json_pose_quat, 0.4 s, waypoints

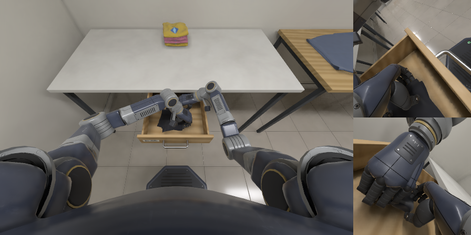R 517 -31 714, 0 24 -97, 0 97 24, 40, tips 15 19 124, 21 75 125, 4 74 125, -13 75 122, -29 75 110. L 412 -29 714, 0 24 -97, 1 97 24, 39, tips 15 -19 124, 21 -74 125, 4 -72 125, -13 -76 123, -28 -76 110. Base. Head 0 60. Camera 100 0 1346, 50 0 -87, 0 -100 0
{"right": {"position": [0.517, -0.031, 0.714], "rotation": [0.001, 0.002, 0.993, 0.121], "gripper": 0.040, "thumb": [0.015, 0.019, 0.124], "index": [0.021, 0.075, 0.125], "middle": [0.004, 0.074, 0.125], "ring": [-0.013, 0.075, 0.122], "little": [-0.029, 0.075, 0.110]}, "left": {"position": [0.412, -0.029, 0.714], "rotation": [0.000, -0.005, -0.993, -0.120], "gripper": 0.039, "thumb": [0.015, -0.019, 0.124], "index": [0.021, -0.074, 0.125], "middle": [0.004, -0.072, 0.125], "ring": [-0.013, -0.076, 0.123], "little": [-0.028, -0.076, 0.110]}, "base": [0.000, 0.000, 0.000], "head": [-0.002, 1.048]}

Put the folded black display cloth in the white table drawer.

{"right": {"position": [0.516, -0.034, 0.715], "gripper": 0.047, "thumb": [0.015, 0.015, 0.124], "index": [0.021, 0.078, 0.125], "middle": [0.004, 0.078, 0.125], "ring": [-0.012, 0.078, 0.121], "little": [-0.028, 0.080, 0.110]}, "left": {"position": [0.412, -0.031, 0.714], "rotation": [0.000, -0.005, -0.993, -0.119], "gripper": 0.048, "thumb": [0.015, -0.015, 0.124], "index": [0.021, -0.078, 0.125], "middle": [0.004, -0.078, 0.125], "ring": [-0.013, -0.079, 0.121], "little": [-0.027, -0.080, 0.109]}, "head": [0.000, 1.046]}
